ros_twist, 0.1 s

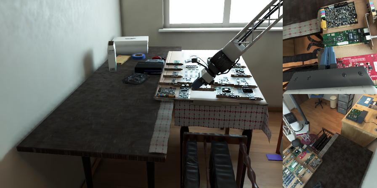R 614 257 78, 49 47 -73, 70 -72 0, 0. Camera -292 1214 595, 76 -52 -39, -58 -82 -4

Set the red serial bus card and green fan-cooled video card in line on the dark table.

twist: {linear: {x: -0.002, y: 0.006, z: 0.013}, angular: {x: 0.00, y: 0.00, z: 0.00}}
gripper: {position: 0.000}
